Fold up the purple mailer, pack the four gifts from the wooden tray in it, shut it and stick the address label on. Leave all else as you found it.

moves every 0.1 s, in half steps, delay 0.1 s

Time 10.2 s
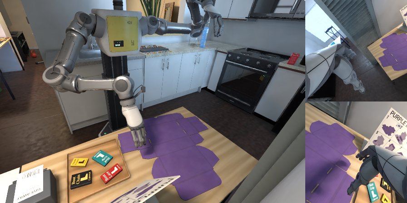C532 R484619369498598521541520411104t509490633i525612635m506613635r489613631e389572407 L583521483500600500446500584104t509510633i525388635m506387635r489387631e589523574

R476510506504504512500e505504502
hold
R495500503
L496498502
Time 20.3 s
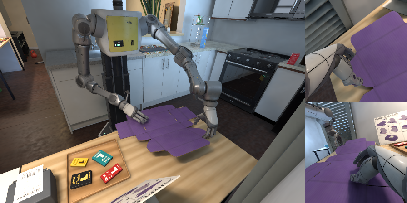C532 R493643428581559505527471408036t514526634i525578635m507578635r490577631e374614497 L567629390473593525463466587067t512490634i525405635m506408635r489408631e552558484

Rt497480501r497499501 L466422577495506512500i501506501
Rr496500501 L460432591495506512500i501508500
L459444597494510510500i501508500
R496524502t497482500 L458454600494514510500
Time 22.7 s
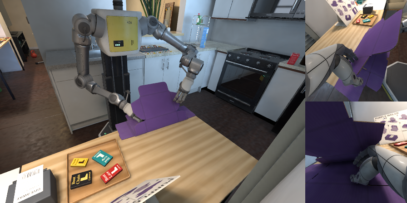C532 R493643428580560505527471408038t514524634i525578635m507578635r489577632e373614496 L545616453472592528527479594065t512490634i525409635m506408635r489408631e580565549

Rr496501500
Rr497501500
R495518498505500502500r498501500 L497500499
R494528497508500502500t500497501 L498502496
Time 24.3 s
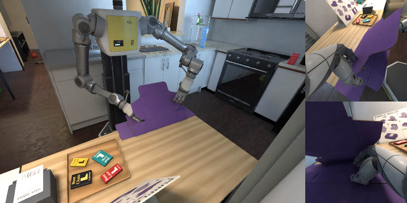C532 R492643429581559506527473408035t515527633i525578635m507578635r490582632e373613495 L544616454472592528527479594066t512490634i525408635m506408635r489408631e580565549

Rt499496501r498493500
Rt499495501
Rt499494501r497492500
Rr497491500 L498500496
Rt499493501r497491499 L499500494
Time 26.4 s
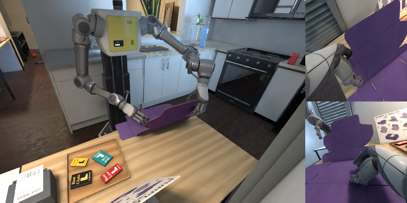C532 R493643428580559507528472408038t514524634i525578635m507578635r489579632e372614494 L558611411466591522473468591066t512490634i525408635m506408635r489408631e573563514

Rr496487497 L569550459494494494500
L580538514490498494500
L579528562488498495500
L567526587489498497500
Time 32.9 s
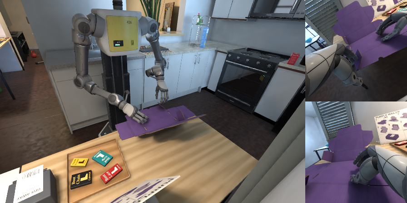C532 R493643428580559507528472408038t514524634i525578635m507578635r489579631e372614493 L516640476490599488452506588066t512490634i525408636m506408635r489408631e524604592

L469538480513502482500
L488522490e499506480
Rr498482495 L495514496504502498500
L502502499503506501500
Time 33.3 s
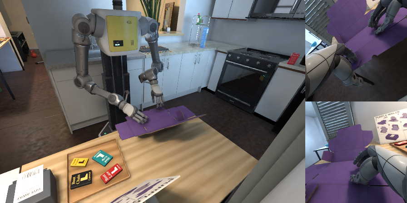C532 R493643428581559506528472408038t514524634i525578635m507578635r489579632e373614493 L511646473502600495453505588065t512490634i524409636m506408635r489408631e516609583

L507488501502510504500
L518468504501516506500
L526450506499520507500
L529448482498528505500i500500499
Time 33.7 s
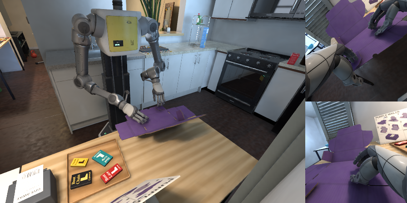C532 R493643428581559507528472408038t514524634i525578635m507578635r489579631e372614493 L514642474500600496460504591066t512490634i525408636m506408635r489408631e521608583

Rt499495500 L526460447499538503500
L519476442503532501500
Le546486467
hold
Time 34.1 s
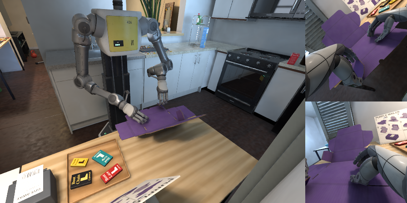C532 R493643428581559507528472408039t514523634i525578635m507578635r489578631e372614493 L518635467497600496479503598066t512490634i525408635m506408635r489408631e538603576

Li499500501
L499500498
L505496470500512500500
Rt499496501 L513490427501532497500
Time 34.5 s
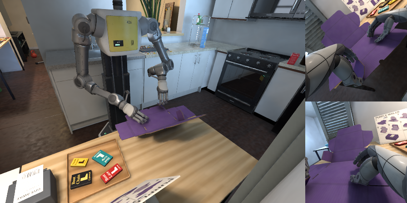C532 R493643428581559506528472408039t514523634i525578635m507578635r489578631e373614493 L518634466497600496480503598066t512490634i525408636m506408635r489408631e539602575

L522484397503546496500
Rt499496501 L524482388503552496500
L517500405503552496500
Rt499497501 L512528430503550496500
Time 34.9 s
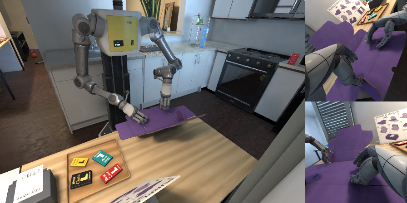C532 R493643428580559507528472408038t514523634i525578635m507578635r489578631e372614493 L522632447499600499512501599066t512490634i524408636m506408635r489408631e554595556

L508554460502540499500
Rr497482495 L504566482500522500500
L501562497
L498546501
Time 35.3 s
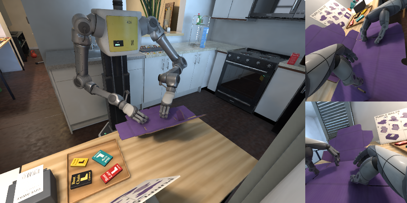C532 R493643428580559507528472408038t514524634i525578635m507578635r489578631e372614493 L524643440500600501534499594066t512490634i524408636m506408635r489408631e561589545

L498526501
L497520504502500499500
Rr498482495 Li501498500
hold
Rt499496500
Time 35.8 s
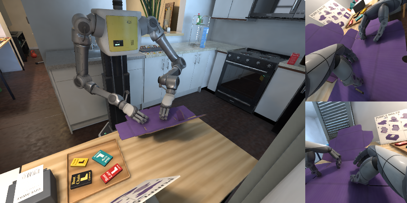C532 R493643428580559507528472408038t514524634i525578635m507578635r488578631e372614493 L524645439500600499535501594066t512490634i524410635m506408635r489408631e560590546

hold
Li501497500
R485508490508500516500t499492500i500504500m500504500r498486496
R469478476512494532500t498488500i500507500m500507500r497490497 Lt500499501m501500501
R448460458515490544500t498484499i500510500m500510500r497494498 Lm501501501
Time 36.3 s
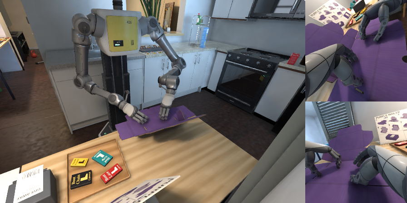C532 R492643428579561507529473408041t514522634i525579635m507579635r488576631e371613490 L524645439500600499534501594066t512490634i525409635m506408635r489408631e560590545

R430454445514486547500t498491500i500510500m500510500r500515502 L497520504i501497500
R422462435510484549500t499493500i500511500m500511500r501521503e434384291
R427468428510484549500t499494500i500511500m500511500r502520503 Lt500497500i501495501
R445480414510484549500t499495500i500508500m500508500r503517501
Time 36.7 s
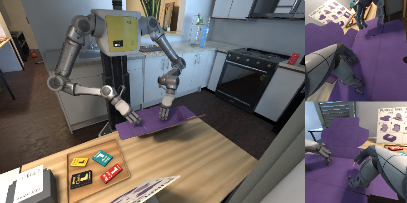C532 R479636418556581518542491410068t512507634i525591635m507591635r486581631e354598450 L524645439501600499534500594066t512492634i525410635m506410635r489408631e559590546

R467494400510482549500r502512500 Li500501501m500500501
R486504394509484547500 Lt500493500i499504500m500502500
R501510395509486543500 Lt500492500i499505500
R523516424508490532500 Lt500492500
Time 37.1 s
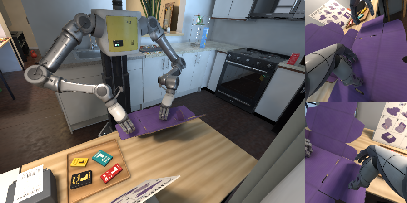C532 R470635399525592528551512415081t511502634i525599635m507599635r489599632e357575420 L524645439500600499534501594066t512491634i525409636m506410635r489408631e559590546

R551522459505494518500 Lt500493500
R564520497502498508500 Lt500493500i500503500
R559510525e557520497 Lt500494500m501500500
R529488546496502500500e518514504 Lt500495500i500502500
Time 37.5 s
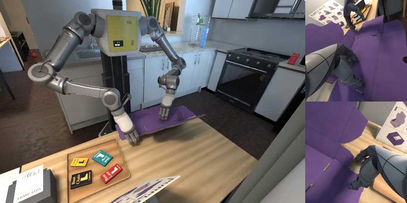C532 R478640389510593534553524419081t511502634i525599635m507599635r489600631e373571410 L524645439500600499534501594066t512492634i525409636m506410635r489408631e560590546

R495464559493500495500 Lt500495500
R482458573488500495500 Lt500496500m500499500
R495464584485500497500 Li500502500
R522476584481504499500 Lt500497500i500501500
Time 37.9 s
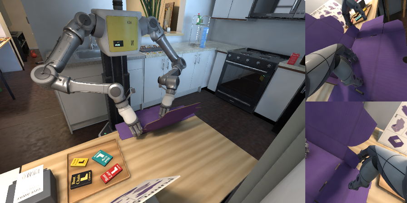C532 R480635400512595529553519417081t511502634i524600635m507599635r489600631e371574412 L524645439500600499534501594066t512492634i525409635m507410635r489408631e560590546

R548488577479508502500i501499500
R569502561476510506500e593550521 Lt500498500
R582516543476508510500
R585528518478504514500 Lt500499500i500501500
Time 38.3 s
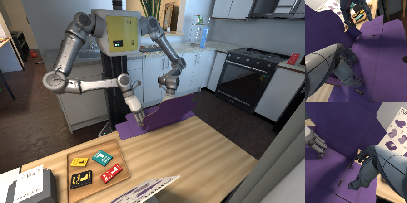C532 R487632414511598514548507413081t511502634i524600635m507599635r489600631e381583417 L524645439500600499534501594066t512491634i525409635m507410635r489408631e560590546

R582540497482500517500
R561536488487498514500i501500500
R534522491
R511508494496500502500 Li500500501m500499501
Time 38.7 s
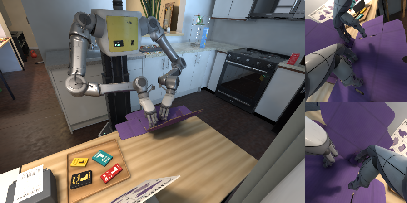C532 R503639414501600502546501411080t511502634i525598635m507599635r489600631e402587420 L524645439500600499534501594066t512492634i525409635m507410635r489408631e560590546

R503504496i501503500
R492492498500494500500
R473476501500484500500i501504500e464478476
R456462503501478497500i500503500
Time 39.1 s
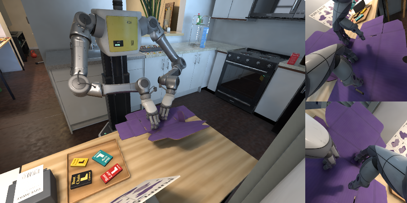C532 R504639413500600500547500412081t511502634i526599636m507599635r489600631e404587420 L524645439500600499534501594066t512491634i525409636m507410635r489408631e560590546

R445454507503476496500
R432452521505484488500
R417452535511496478500i499499500
R408472544514504472500e367500528
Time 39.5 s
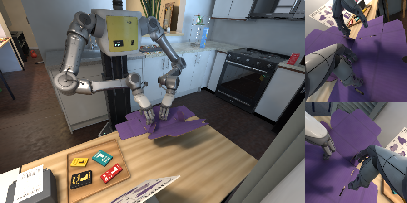C532 R493630415504600501560498420082t511502634i526601636m507599635r489600631e389582415 L524645439500600499534501594066t512492634i525409636m507410635r489408631e560590546

R405500546515506469500e359502546 Lt500500501
R405530544515506469500i500499500
R406550541515506469500
R406560541517506468500 Lt500498500i500501500
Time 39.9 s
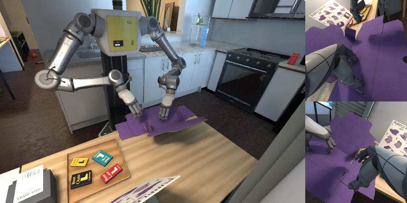C532 R475629424525596510556494418081t511502634i525600636m507599635r489600631e361583424 L524645439500600499534501594066t512492634i525409636m507410635r489408631e560590546

R407562543516508466500 Lt500493500i500503500m499500500
R405562544514508467500e383496628 Lt500490500i500505500m500501500
R407562543514508467500e399500647 Lt500491500
R420564541516506466500 Lt500492500i500504500
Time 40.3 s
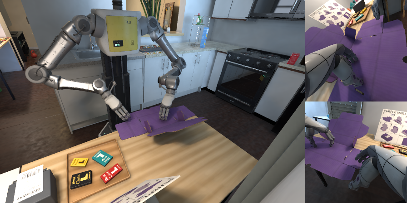C532 R458640432546587518551491414081t511502634i525600636m507599635r489600631e336583446 L524645439500600499534501594066t512491634i525409635m506410635r489408631e560590546

R439570539518504466500 Lt500493500i500503500
R470576534520500465500 Lt500494500m500499500
R506578528519498463500 Lt500495500
R535556527517500468500 Li500503500
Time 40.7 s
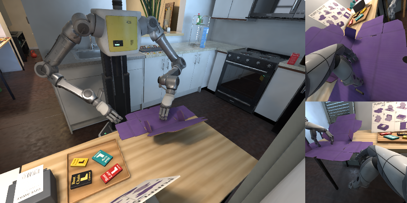C532 R446653440565571526547490412081t511502634i525600636m507599635r489600631e328589480 L524645439500600499534501594066t512491634i525409635m507410635r489408631e560590545

R552522529511500478500 Lt500496500i500502500
R544476522503500494500 Lt500496500
R524436510496502509500 Lt500497500
R516410500488502524500
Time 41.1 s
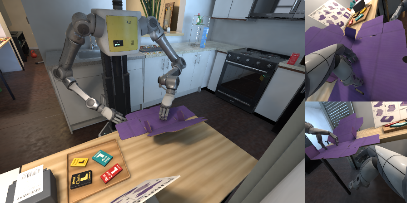C532 R455658446575558532546489412081t511502634i525600636m507599635r489600631e339599493 L524645439500600499534500594066t512491634i525409635m507410635r489408631e560590545

R528404501482504534500 Lt500498500
R541416510478506544500 Li500501500
R551434523475506552500 Lt500499500
R559456539476504556500e613544401
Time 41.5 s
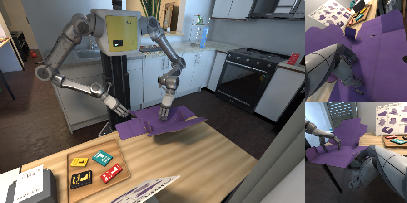C532 R460641446562576522545489411081t511502634i524599636m507599635r489600631e332590465 L524645439500600499534501594066t512492634i525409635m506411635r489408631e560590546

R568478550478502557500i501501500e652576453 Lm500498501
R570504555478500557500e673586494
R573530556480500556500e680580519
R566548547482500548500e655558526
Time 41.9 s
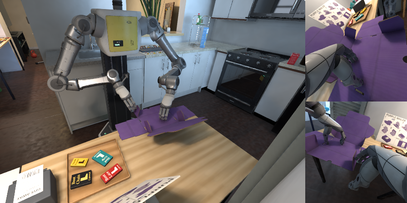C532 R470637453529595507545492411081t511502634i525600636m507599635r489600631e359602454 L524645439500600499534501594066t512492634i525409635m506410635r489408631e560590545

R552552529488500536500e614534523 Lt500499500
R530540514494500523500
R514520504498498510500
hold
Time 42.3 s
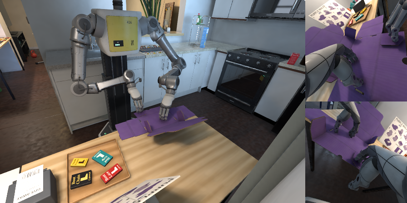C532 R479646459503600497545496411081t511502634i524600636m507599635r489600631e383610458 L524645439500600499534501594066t512492634i525409635m507410635r489408631e559590545

R501506502501498502500 Li500500501
hold
Ri502500500
hold
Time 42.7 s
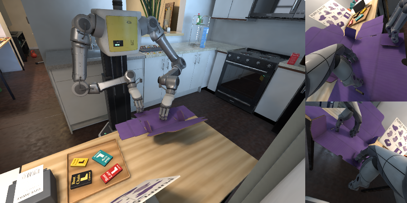C532 R479646459502600496546495411081t511502634i524600635m507599635r489600631e384610458 L524645439500600499535501594066t512492633i525409635m506410635r489408631e560590546

R503506501i503499500
R503508501
hold
R500508500i503500500
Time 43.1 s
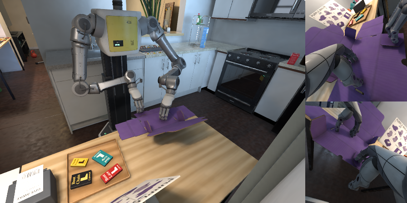C532 R480646459502600496546495411081t511502634i524599635m507599635r489600631e384610458 L524645439500600499535501594066t512492633i525409636m506410635r489408631e560590546

R493492495504492498500
R482466487507484496500
R478446480502478492500e457474453
R481440476496478488500e457470448
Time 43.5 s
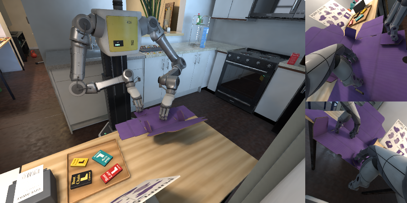C532 R477642458504600498552496415081t511502634i527599635m507599635r489600631e381609456 L524645439500600499535501594066t512492633i525409636m507410635r489408631e560590546

R496446475483480482500i499500500e465472455
R514452472470482473500i498500500e473478467
R525464480460484467500e477484478
R527474488454484465500e481488485
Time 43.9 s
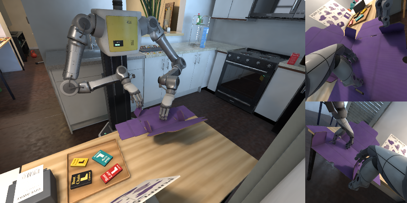C532 R478631452520597484561475425081t511502634i526599635m507599635r489600631e373604447 L524645439500600499534501594066t512492633i525409636m507410635r489408631e560590546

R526492511453484464500e485496501
R522514536453484464500e492504515
R515522544467486472500e500508516
R508516528484492486500
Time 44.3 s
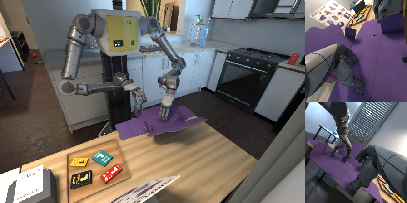C532 R484630454544580458558440445081t511502634i525599635m507599635r489600631e371603447 L524645439500600499534501594066t512492633i525409636m507410635r489408631e560590546

R502506508
hold
hold
hold
hold
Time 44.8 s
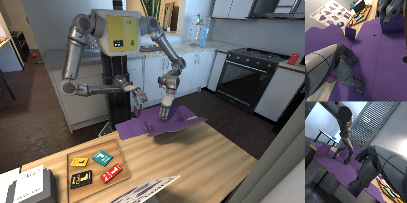C532 R485631456547577457556436448081t511502634i525599635m507599635r489600631e371604448 L524645439500600499535501594066t512492633i525409636m507410635r489408631e560590546

hold
R502500499
hold
R499500498
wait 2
